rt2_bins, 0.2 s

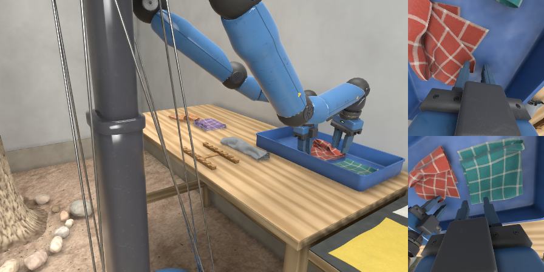R 649 -153 91, 7 14 -99, -15 -98 -15, 34. L 650 -2 19, 8 -2 -100, -100 -3 -8, 29. Base. Camera -331 -738 478, 52 79 -32, 84 -54 1

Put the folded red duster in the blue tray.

0 128 128 128 128 128 128 163 129 129 128 128 128 128 205 128 128 128
